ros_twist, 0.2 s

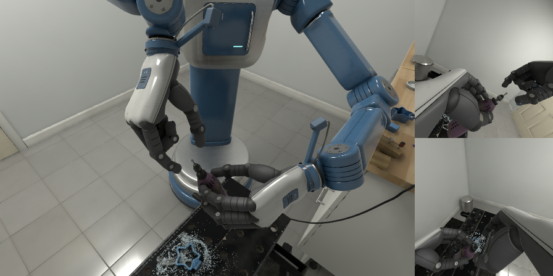R 707 -153 1085, 19 43 -88, 73 -66 -16, 34, tips 21 28 176, 21 105 178, 9 62 105, -14 57 94, -31 55 84. L 730 -97 1005, -48 -82 -32, -87 50 2, 37, tips 21 -38 177, 30 -95 178, 5 -97 178, -18 -96 173, -39 -94 155. Camera 1023 -145 1433, -71 7 -70, 7 100 3

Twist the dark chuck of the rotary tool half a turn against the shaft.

right_twist: {linear: {x: 0.001, y: -0.153, z: 0.059}, angular: {x: 0.00, y: 0.00, z: 0.00}}
right_gripper: {position: 0.042}
right_thumb: {thumb_x: 0.000, thumb_y: -0.033, thumb_z: 0.000}
right_index: {index_x: 0.001, index_y: 0.033, index_z: -0.002}
right_middle: {middle_x: 0.000, middle_y: 0.000, middle_z: 0.000}
right_ring: {ring_x: 0.000, ring_y: 0.000, ring_z: 0.000}
right_little: {little_x: 0.000, little_y: 0.000, little_z: 0.000}
left_twist: {linear: {x: 0.008, y: -0.012, z: -0.030}, angular: {x: 0.20, y: 0.00, z: 0.20}}
left_gripper: {position: 0.022}
left_thumb: {thumb_x: 0.000, thumb_y: 0.000, thumb_z: 0.000}
left_index: {index_x: 0.000, index_y: 0.000, index_z: 0.000}
left_middle: {middle_x: 0.000, middle_y: 0.000, middle_z: 0.000}
left_ring: {ring_x: 0.000, ring_y: 0.000, ring_z: 0.000}
left_little: {little_x: 0.000, little_y: 0.000, little_z: 0.000}
